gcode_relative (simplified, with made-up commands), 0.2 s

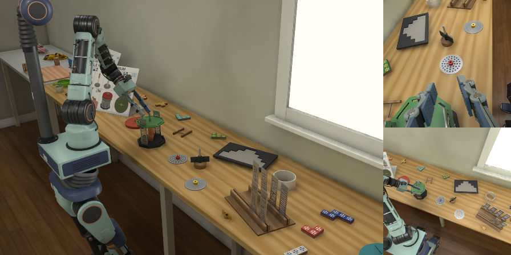R 400 116 1073, 28 -65 -70, -92 -40 0, 40. Base. Camera -495 -1499 1809, 54 73 -42, 80 -60 -2

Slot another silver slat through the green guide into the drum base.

M100 (base) -6.1 -28.0 0.0
